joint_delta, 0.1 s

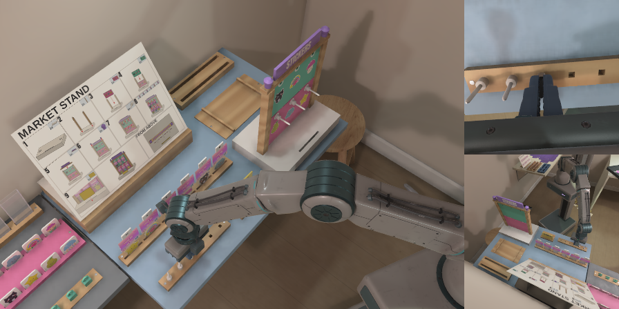R joints -54 69 3 60 -3 51 30, 438 545 36, 0 0 -100, 44 -90 0, 4. Torso joints 579. Base. Camera -56 643 1218, 52 -23 -83, -40 -92 1

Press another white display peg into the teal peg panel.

R500498500502500499500496 B500500500
